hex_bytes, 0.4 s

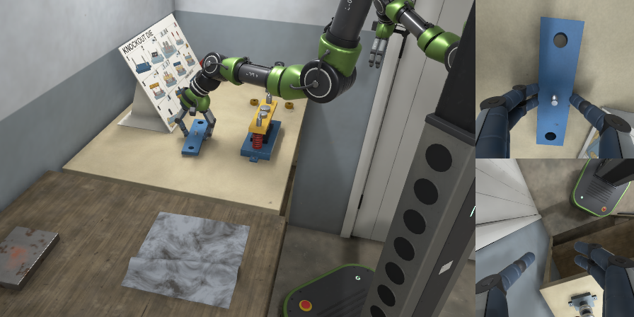R 531 504 1418, 0 100 0, -50 0 -87, 60, tips 0 -39 145, 12 38 146, -12 38 146. L -107 649 1097, 0 100 0, -99 0 11, 44, tips 0 31 145, 12 -31 146, -12 -31 146. Base. Camera 671, 2 56 83, 100 -4 0

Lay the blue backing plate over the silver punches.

8038037FE8008008008638008008008008008008008008007B454E45780980186EC53800800800800800800800800800800800800
